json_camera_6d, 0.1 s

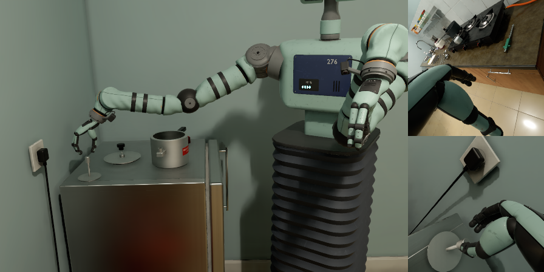R -422 52 1296, 3 96 27, -95 12 -30, 28, tips 13 19 105, 20 60 105, 5 60 105. L 309 1 716, 3 96 27, 58 -24 78, 81, tips 13 10 103, 18 -89 104, 3 -90 105. Base. Camera 1349, -3 -96 -27
{"right": {"position": [-0.422, 0.052, 1.296], "rotation": [0.319, 0.249, -0.915, -0.947, 0.117, -0.299], "gripper": 0.028, "thumb": [0.013, 0.019, 0.105], "index": [0.020, 0.060, 0.105], "middle": [0.005, 0.060, 0.105]}, "left": {"position": [0.309, 0.001, 0.716], "rotation": [-0.816, -0.132, 0.562, 0.577, -0.243, 0.780], "gripper": 0.081, "thumb": [0.013, 0.010, 0.103], "index": [0.018, -0.089, 0.104], "middle": [0.003, -0.090, 0.105]}, "base": [0.000, 0.000, 0.000]}

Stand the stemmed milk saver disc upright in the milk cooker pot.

{"right": {"position": [-0.424, 0.064, 1.306], "rotation": [0.318, 0.248, -0.915, -0.947, 0.116, -0.298], "gripper": 0.019, "thumb": [0.013, 0.024, 0.105], "index": [0.020, 0.055, 0.105], "middle": [0.005, 0.054, 0.105]}, "left": {"position": [0.309, 0.001, 0.717], "rotation": [-0.816, -0.134, 0.561, 0.577, -0.242, 0.780], "gripper": 0.081, "thumb": [0.013, 0.010, 0.103], "index": [0.018, -0.089, 0.104], "middle": [0.003, -0.090, 0.105]}, "base": [0.000, 0.000, 0.000]}
